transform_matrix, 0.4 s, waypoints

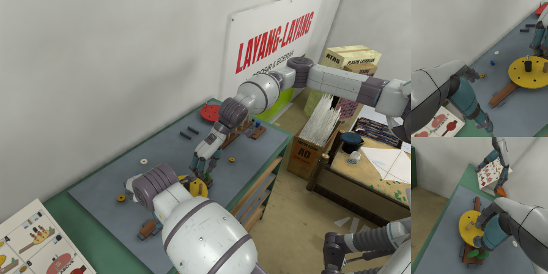R 730 145 946, 3 4 -100, 47 88 4, 24, tips 21 36 153, 33 80 155, 9 80 154. L 812 420 1002, -1 0 -100, -90 44 0, 119, tips 21 14 152, 34 -129 154, 9 -130 155. Base. Camera 499 808 1677, 27 -73 -63, -92 -39 7
right matrix: -0.880 0.475 0.025 0.730 0.475 0.879 0.037 0.145 -0.005 0.045 -0.999 0.946; gripper: 0.024; thumb: 0.021 0.036 0.153; index: 0.033 0.080 0.155; middle: 0.009 0.080 0.154
left matrix: -0.442 -0.897 -0.006 0.812 -0.897 0.442 -0.002 0.420 0.005 0.004 -1.000 1.002; gripper: 0.119; thumb: 0.021 0.014 0.152; index: 0.034 -0.129 0.154; middle: 0.009 -0.130 0.155
base: 0.000 0.000 0.000

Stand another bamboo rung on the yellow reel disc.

right matrix: -0.548 0.836 0.035 0.745 0.836 0.548 0.024 0.011 0.001 0.043 -0.999 0.950; index: 0.033 0.080 0.154
left matrix: -0.442 -0.897 -0.006 0.812 -0.897 0.442 -0.002 0.420 0.004 0.004 -1.000 1.002; index: 0.033 -0.130 0.154
